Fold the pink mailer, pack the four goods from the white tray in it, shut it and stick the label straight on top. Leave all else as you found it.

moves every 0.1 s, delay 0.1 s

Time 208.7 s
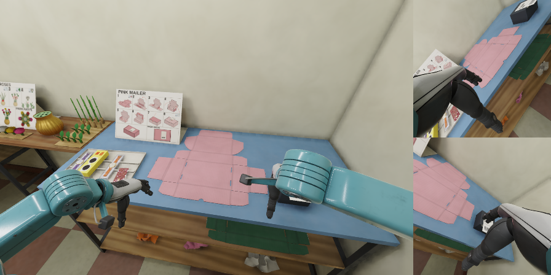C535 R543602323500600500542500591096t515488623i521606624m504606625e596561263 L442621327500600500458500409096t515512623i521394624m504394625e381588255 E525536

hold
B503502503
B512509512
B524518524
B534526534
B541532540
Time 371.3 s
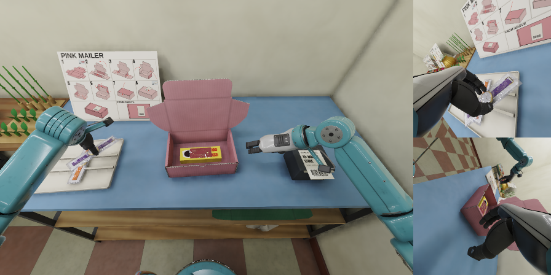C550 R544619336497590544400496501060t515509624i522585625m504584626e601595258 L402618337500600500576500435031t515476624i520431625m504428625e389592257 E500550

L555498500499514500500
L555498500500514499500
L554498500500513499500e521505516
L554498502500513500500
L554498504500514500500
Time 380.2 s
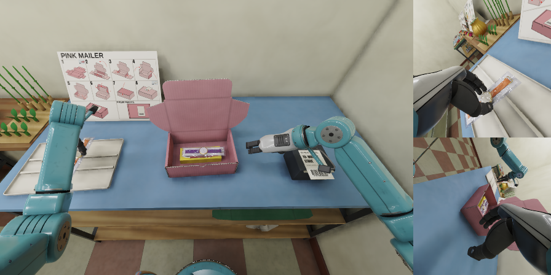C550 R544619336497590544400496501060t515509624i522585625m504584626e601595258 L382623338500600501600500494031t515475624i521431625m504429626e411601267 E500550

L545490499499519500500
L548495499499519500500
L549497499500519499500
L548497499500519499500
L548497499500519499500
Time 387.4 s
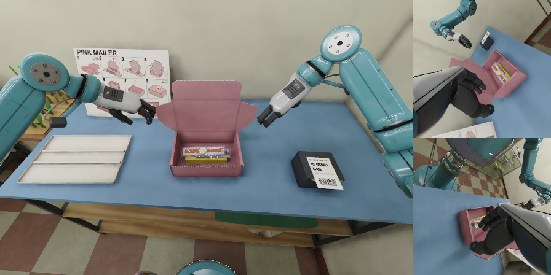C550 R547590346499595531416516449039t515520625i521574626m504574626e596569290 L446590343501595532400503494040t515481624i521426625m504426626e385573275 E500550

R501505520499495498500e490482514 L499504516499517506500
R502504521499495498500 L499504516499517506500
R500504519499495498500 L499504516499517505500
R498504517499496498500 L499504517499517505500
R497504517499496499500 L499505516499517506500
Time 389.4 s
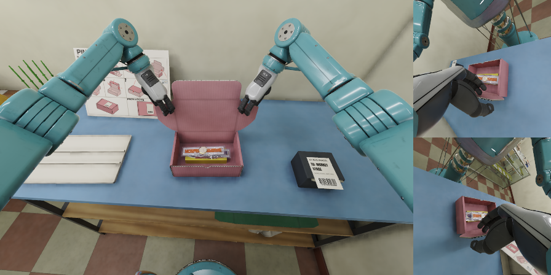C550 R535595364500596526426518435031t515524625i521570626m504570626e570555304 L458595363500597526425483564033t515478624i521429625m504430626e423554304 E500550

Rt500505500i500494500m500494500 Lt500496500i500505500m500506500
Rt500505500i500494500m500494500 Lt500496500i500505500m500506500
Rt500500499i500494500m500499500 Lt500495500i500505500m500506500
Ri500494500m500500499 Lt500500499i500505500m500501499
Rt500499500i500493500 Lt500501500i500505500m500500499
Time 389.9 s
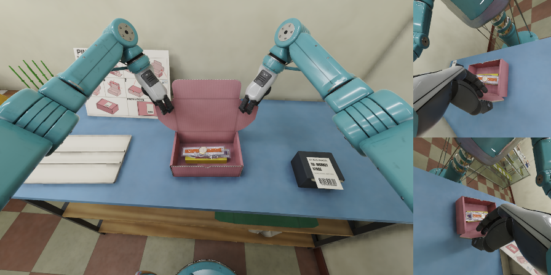C550 R535595364500596526426518435020t515528624i521561626m504565626e570555304 L458595363500597526426483564021t515473625i521437625m504436626e423554304 E500550

Ri500493499 Li500505500
Ri500493499 Li500505500
Rt501507498i500495498m500497499 Li500505500
Rt502519494i499490495m500492497 Li500506500
Rt500503499i500499500m500499499 Li500506500
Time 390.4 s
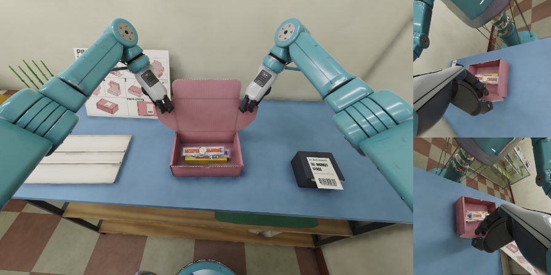C550 R535595364500596526426518435013t515529624i521550624m504565625e570555304 L458595363500597526425483564019t515474625i521444626m504436625e423554304 E500550

Rt501510498i500496499m500494498 Lt501491498i499504498m500503499
Rt503519494i499489495m500491497 Lt502479494i499510495m500507498
Rt504526490i498484492m500489496 Lt503470489i499515492m500511496
Lt503473489i499514492m501513494
Rt504525490i498484492m501490496 Lt504476490i500514492m501512495
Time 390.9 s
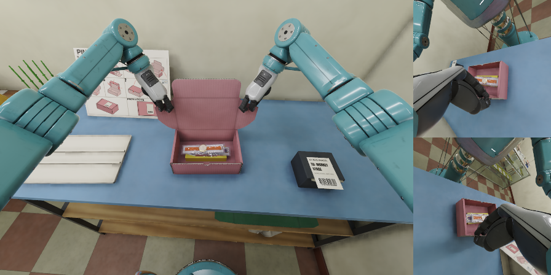C550 R535595364500597526426518435003t514535623i521546623m504561624e570555304 L458595363500597526426483564003t513465622i518452623m504440624e423554304 E500550

R499500499500502501500i498484492m501490496 L500500499500499500500i502515492m500508496
R498500497t505526489i498483492 L500500497500498499500t506476490i500514493m500509497
R498500496500503501500i498483491m500490496 L500500496500497499500t506475490
R499500495500504501500 L501499496501496499500
R499500495500504501500t506528488i498483491m500492497 L502499495501495499500i499515493m500510496
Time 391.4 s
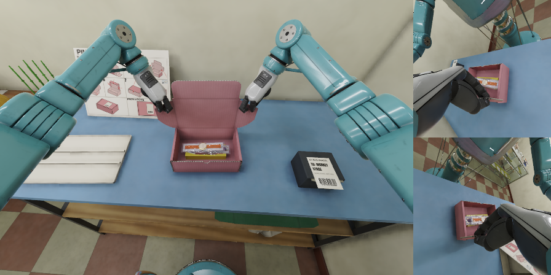C550 R535595362500597526424517437001t513535623i520545624m504558624e572556304 L458595362500597526424483562001t513464623i520454623m505442624e421556303 E500550

R498500494500505501500 L502500493500495499500
R497500493500506501500 L503500493500495498500
R496500493500505502500 L503500493500495498500t507474489
R497500495500503502500 L503500496
R498500498 L502500498
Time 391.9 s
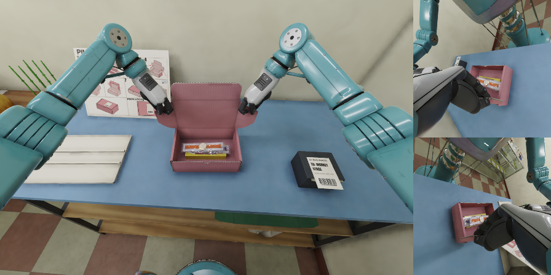C550 R534595359500597526419515444001t514535623i521545624m504557624e577561301 L458595359500597526418485555000t513465623i521455623m505443624e416561300 E500550

L502500500500499500500
R498500500500500500500 L501500500
Rt507528488i497483490m500495498
hold
R498500499500500500500
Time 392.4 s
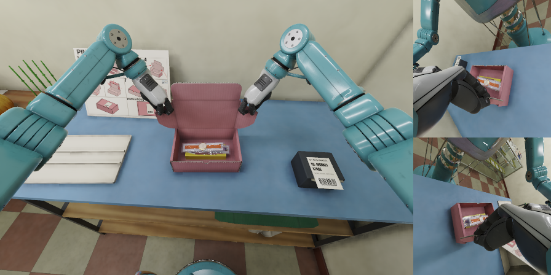C550 R534595359500597526418515445001t514535623i521545624m504557624e578562301 L459595359500597526417485554000t514465623i521455623m505444624e415561300 E500550

R496499496497504501500 L504500497497496499500t507473488m500507496
R493499493495509502500 L507499493495491498500
R490500491497513504500 L509500490497487496500
R489500490501516505500 L510500490501483495500i498516491m500503498
R490501490502518504500i497481490m500498499e519517487 L510500490502482495500m500501500e481516487
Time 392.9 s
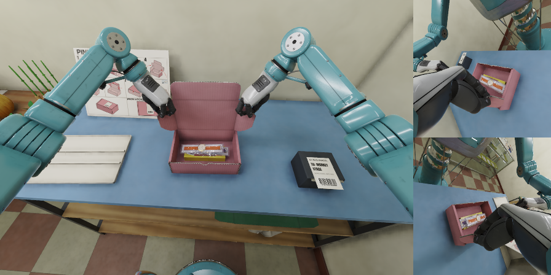C550 R531595356500598522410510457000t515535624i521545624m504555623e579564299 L461595355500598522410490542000t515465623i521454624m504448622e413564298 E500550

R490501491502518505500 L511501491502482496500e483514487
R489501493502518505500 L510501493502482495500
R490501494503518505500 L510501494503482495500t505473489m500502499
R490501495503518505500i497480489m501500500 L510501495503482495500
R490501496503518506500 L510501496502482495500
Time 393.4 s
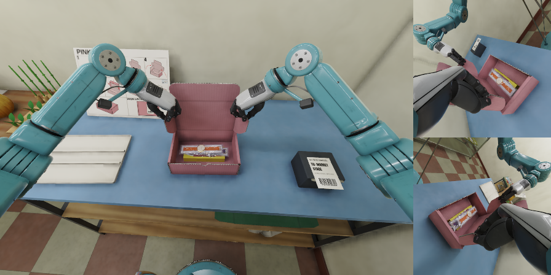C550 R526596352501597526401503490000t515535624i521545624m504554623e588572292 L466596352499597526400497509000t516465623i521454624m504449622e405572291 E500550

R491502496503518506500m500497498 L509502496503482494500
R491502496504518506500 L508503495504483494500
R492503496504517506500 L508503495504483494500
R493503496504517506500 L508503496504483494500
R494505494505515505500 L507505493505485495500
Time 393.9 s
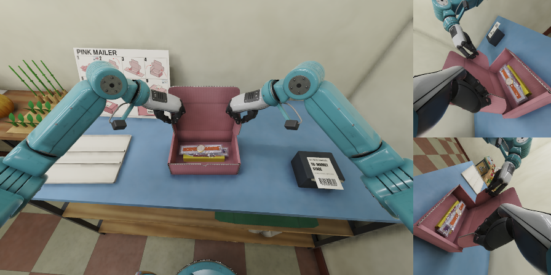C550 R522596350500595532403492523000t515535624i521545624m504553622e591580286 L470596350500595532403508476000t516464624i521453624m504449621e401579285 E500550

R495507490508512504500 L505507490508488495500
R498510486513507503500 L503511485513493496500
R500513482517503502500 L501514482517497498500t504475489i498519489m500501499
R501516481518501501500 L500517480518499500500
R501518481518500500500 L499519481517500500500
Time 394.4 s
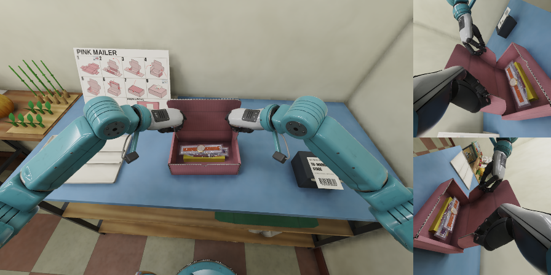C550 R521601344500586551408479534000t515535624i521545624m504553622e596589274 L472601344500586551409521465000t516464623i521453624m504449621e397588273 E500550

R501520482517500499500 L499520482517501501500
R502521483516499499500 L498521483517501502500
R502523485517497498500 L498524484518502502500
R502525486518497497500 L499525486518503503500
R501522489515498496500 L499522489515503504500
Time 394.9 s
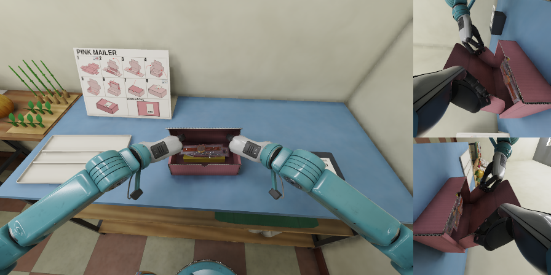C550 R522611336499565576407471524000t514535624i521545624m504553622e600598254 L471611335500565576408529475000t515464623i521453624m504448621e392597253 E500550

R501517493511498496500 L500517493511502504500
R500515496509498497500 L500515495509502503500
R500514496508498497500t507527488i497479488 L500514496509502503500
R500509498505499498500 L500509498
hold
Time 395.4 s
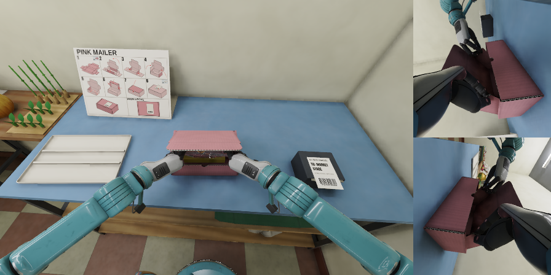C550 R522618332500549587405473515000t515535624i521545624m504553622e599602241 L470618332500549587405527484000t515464623i521453624m504449621e394601240 E500550

hold
R497501502500500500500t505520493i498484492m500499500 L497500502t503481493i499515493
R494500503t502507498i499494498 L494500503t501493498i500505498m500501500
R495500502499500499500t500499500i500501500m500501500 L495499503499501501500t500501500i501500500m500499500
R497499500497499498500t500499500m500502500 L498499500498502502500t500501500i500499500m500499500
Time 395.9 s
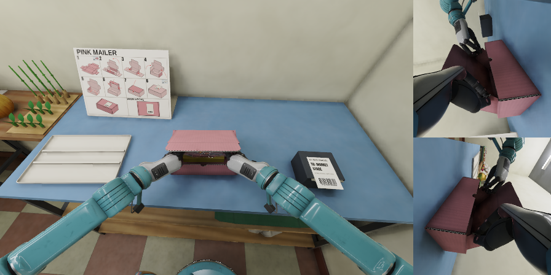C550 R521618333500549587405473515000t514534624i520546624m504553622e598603240 L469618333500549587405527485000t515465624i521453624m504448621e393601239 E500550

R499497499495497496500t501500499i500502501m500503500 L500496499495503505500t500501500i500498500m500498500
R501494498492495493500t501500499i500504501m500503500 L500494497492504507500t501501500i500497500m500497500
R502490491491494491500t502497500i500505500m500506501 L499490491491506509500t501504499i500491500m500493501
R506486484490493490500t502491500i500520501m500514502 L494487484490508510500t501510500i500483501m500486503
R524486483487492493500t502485500i501526501m500516502 L476487482487508507500t501516500i500479501m500484503
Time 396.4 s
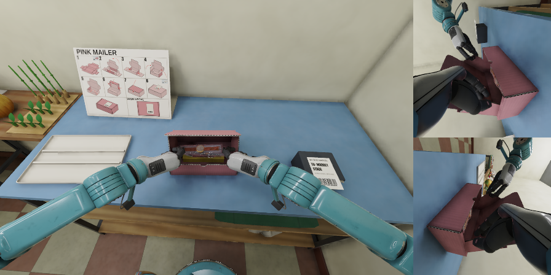C550 R521615330500559581401486510009t515529624i520548624m504559622e603597249 L468615330500559581402514490011t515470624i521446624m504442622e386593248 E500550

R541485487484492498500t500484500i500525501m500517502 L457488488484507503500t500517500i500479501m500483502
R537471494485494503500t500490500i500517500m500513501 L449490501486505500500t500517500i500479500m500482501
R525455501487496507500t500497501i500509500m500507501 L451491515490503499500t500514500i500482500m500481501
R517447504488497508500 L459491527493502499500t500508501i500489500m500488501
R513446506489497509500t500501500 L470489535494501499500t500503500m500494500
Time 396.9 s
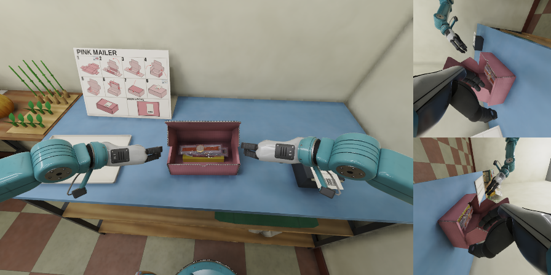C550 R536600325490577563401486502051t515513624i521579625m504580625e622570255 L446610329505575566400508498066t515494624i521413626m504414626e369564251 E500550

R498450508490496509500 L484488542494502499500
R481454511490496509500 L495487548494502499500
R470458513490496509500 L501488551495502499500
R466461513490496509500 L505489548495502500500
R463469512490496509500 L521492537494502500500
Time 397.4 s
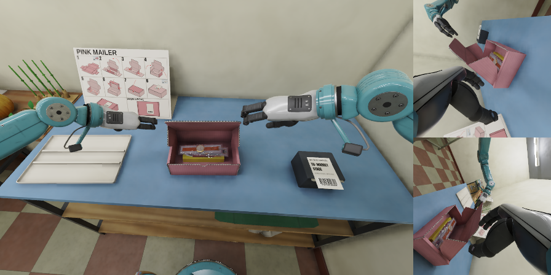C550 R528576329473585546404471499050t515514624i521579625m504580625e620563267 L441604353509581558401510501069t515495624i521411626m504410625e374564265 E500550

R460479512490497509500 L538496528494502500500
R455493513490497509500 L546499523495502500500
R451503513490496509500 L547502521495501499500
R450508513490496508500 L544511515495501499500
R450509513491497508500 L543521508495502500500
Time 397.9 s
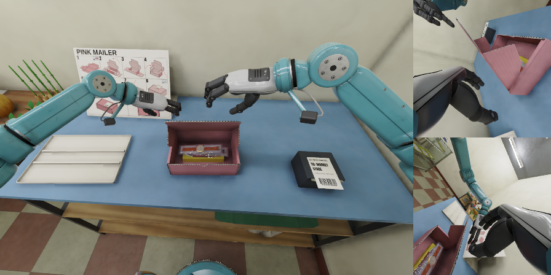C550 R504570335457586526410456499050t515514624i521579625m504580625e602567286 L462604367512587548401512503069t515495624i521411626m504410625e393567286 E500550

R450509514491497509500 L542527504495502500500e535507516
R453508513491497508500 L539527503495502499500e534507513
R471506508495498505500 L524516502
R490502503499500502500 L508506500
R500500500500501501500
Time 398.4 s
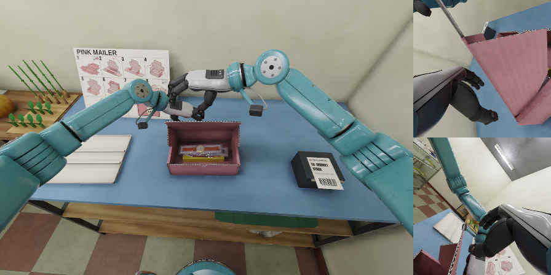C550 R482574340446584511416446502050t515514624i521579625m504580625e581572295 L480615369514591540401513506069t515495624i521411626m504410625e411571294 E500550

L500500499500500500500
hold
hold
R500500501
R501500501
R501500501
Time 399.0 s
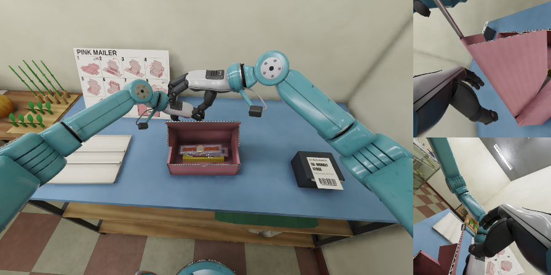C550 R482574340446583512416445502050t515514624i521579625m504580625e580573295 L480615369514590540401513506069t515495624i521411626m504410625e410571294 E500550

hold
hold
R498514485 L501516505
R496528470 L501530510501500500500
R498535465 L502530507505500500500
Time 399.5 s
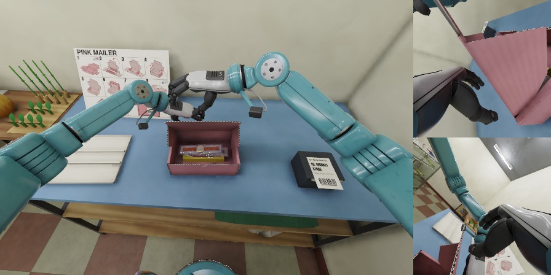C550 R482576338446583512416445502050t515514624i521579625m504580625e582574294 L480618370514590540401513506069t515495624i521411626m504410625e412572294 E500550

R499535466 L502521502510500500500
R499537469 L501512498513500500500
R499540473 L500504497515500500500
R500542478 L500501496517500500500
R500543482t501499501e506516481 L500501496517500500500
